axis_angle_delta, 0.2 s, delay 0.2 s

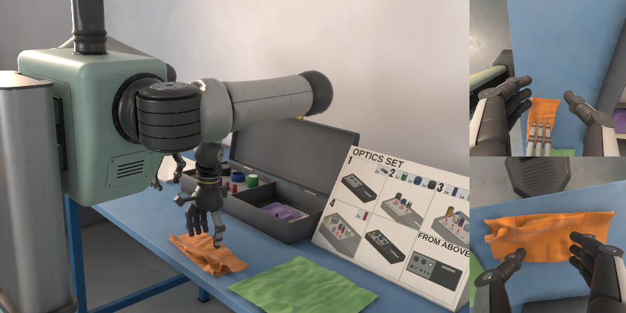R 355 -5 52, -1 1 -100, 14 99 1, 71, tips 0 -45 145, 23 44 147, 0 44 147, -23 44 146. L 386 222 136, -1 0 -100, 100 -8 -1, 52, tips 0 36 145, 23 -34 147, 0 -34 147, -23 -34 147. Base. Camera -415 -899 647, 66 69 -30, 72 -69 2

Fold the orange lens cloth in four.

right position: -0.4 0.0 -1.9; gripper: 7.2; thumb: 0.0 0.0 0.0; index: 0.0 0.0 0.0; middle: 0.0 0.0 0.0; ring: 0.0 0.0 0.0
left position: 0.0 0.0 0.0; gripper: 5.3; thumb: 0.0 0.0 0.0; index: 0.0 0.0 0.0; middle: 0.0 0.0 0.0; ring: 0.0 0.0 0.0
base: 0.0 0.0 0.0
